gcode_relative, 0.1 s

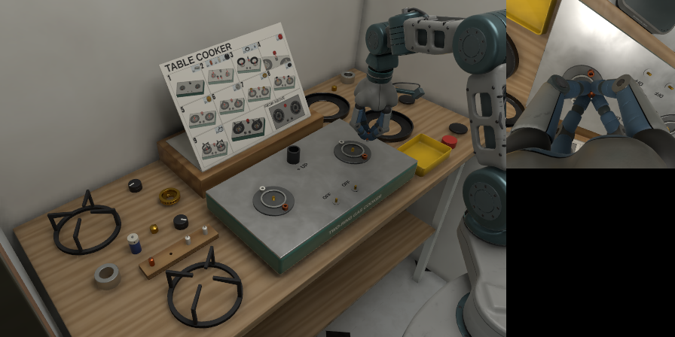R 557 -252 167, 0 0 -100, 26 97 0, 6, tips 0 -11 156, 12 0 157, 0 14 157, -12 0 157. Base. Camera 24 579 832, 60 -49 -64, -64 -76 -2

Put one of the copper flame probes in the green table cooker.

G91 G1 X-0.3 Y-0.5 Z-10.6 A0.0 B0.0 C0.0 S0.0
